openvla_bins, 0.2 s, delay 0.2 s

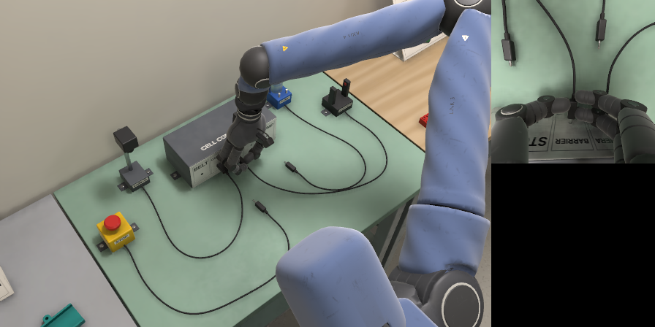R -7 2 1415, -8 67 74, -75 44 -48, 6, tips 0 -16 158, 15 12 159, -15 13 160. Base. Camera 1147, -1 -62 -79

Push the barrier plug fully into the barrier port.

126 126 130 128 128 128 0 128 128 128 128 128 128 128 128 128 128 128 128
